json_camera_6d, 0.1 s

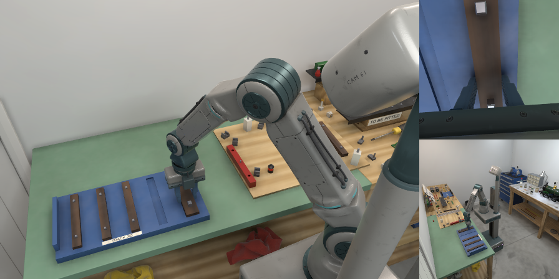R -71 175 1071, 1 78 63, 94 -21 25, 39. Camera 846, -1 -78 -63
{"arm": {"position": [-0.071, 0.175, 1.071], "rotation": [-0.332, -0.591, 0.735, 0.943, -0.214, 0.255], "gripper": 0.039}}

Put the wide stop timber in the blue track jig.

{"arm": {"position": [-0.072, 0.176, 1.072], "rotation": [-0.332, -0.587, 0.738, 0.943, -0.214, 0.254], "gripper": 0.029}}
